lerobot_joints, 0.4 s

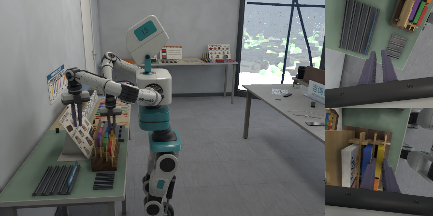R joints 120 -4 -118 108 -66 55 8, 307 52 140, 0 0 -100, -100 2 0, 15. L joints 127 61 -110 93 108 -101 -35, 451 370 322, 1 -1 -100, -91 -42 -1, 14. Torso joints 394. Base. Camera 157 1817 864, -9 -95 -31, -100 10 0
{"right_j1.pos": 119.9, "right_j2.pos": -4.5, "right_j3.pos": -117.8, "right_j4.pos": 108.1, "right_j5.pos": -65.6, "right_j6.pos": 55.2, "right_j7.pos": 8.5, "right_grip.pos": 12, "left_j1.pos": 127.2, "left_j2.pos": 61.2, "left_j3.pos": -110.3, "left_j4.pos": 92.9, "left_j5.pos": 108.0, "left_j6.pos": -101.1, "left_j7.pos": -34.9, "left_grip.pos": 11, "t1.pos": 393.8, "forward.pos": 0.0, "left.pos": 0.0, "turn_left.pos": 0.0}

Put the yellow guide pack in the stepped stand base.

{"right_j1.pos": 119.3, "right_j2.pos": -4.9, "right_j3.pos": -118.6, "right_j4.pos": 108.0, "right_j5.pos": -66.5, "right_j6.pos": 54.4, "right_j7.pos": 9.0, "right_grip.pos": 0, "left_j1.pos": 127.2, "left_j2.pos": 61.2, "left_j3.pos": -110.3, "left_j4.pos": 92.9, "left_j5.pos": 108.0, "left_j6.pos": -101.1, "left_j7.pos": -34.9, "left_grip.pos": 11, "t1.pos": 393.8, "forward.pos": 0.0, "left.pos": 0.0, "turn_left.pos": 0.0}
